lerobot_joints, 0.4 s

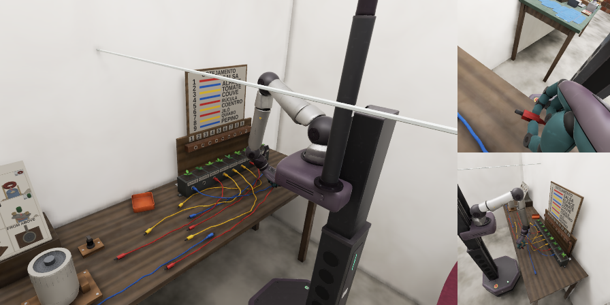R joints 12 71 4 102 135 -48 25, 344 -153 59, 8 -30 -95, -97 -24 0, 1, tips 18 35 106, 19 58 107, 6 45 63, -10 42 56, -22 41 51. Torso joints 830. Base. Camera -372 907 834, 65 -63 -43, -69 -72 3
{"j1.pos": 11.6, "j2.pos": 71.0, "j3.pos": 4.3, "j4.pos": 101.6, "j5.pos": 135.4, "j6.pos": -48.4, "j7.pos": 25.3, "grip.pos": 1, "thumb_x.pos": 17.7, "thumb_y.pos": 35.1, "thumb_z.pos": 105.6, "index_x.pos": 18.9, "index_y.pos": 57.8, "index_z.pos": 107.3, "middle_x.pos": 6.4, "middle_y.pos": 44.8, "middle_z.pos": 62.7, "ring_x.pos": -10.3, "ring_y.pos": 42.0, "ring_z.pos": 56.1, "little_x.pos": -21.6, "little_y.pos": 41.5, "little_z.pos": 51.3, "t1.pos": 829.7, "forward.pos": 0.0, "left.pos": 0.0, "turn_left.pos": 0.0}

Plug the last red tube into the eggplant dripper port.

{"j1.pos": 11.9, "j2.pos": 66.5, "j3.pos": 0.6, "j4.pos": 97.2, "j5.pos": 122.1, "j6.pos": -48.8, "j7.pos": 10.9, "grip.pos": 0, "thumb_x.pos": 20.7, "thumb_y.pos": 55.3, "thumb_z.pos": 92.9, "index_x.pos": 22.7, "index_y.pos": 37.8, "index_z.pos": 93.2, "middle_x.pos": 6.5, "middle_y.pos": 44.8, "middle_z.pos": 62.6, "ring_x.pos": -10.5, "ring_y.pos": 42.2, "ring_z.pos": 55.6, "little_x.pos": -21.2, "little_y.pos": 41.5, "little_z.pos": 51.4, "t1.pos": 829.8, "forward.pos": 0.2, "left.pos": 0.0, "turn_left.pos": 0.0}
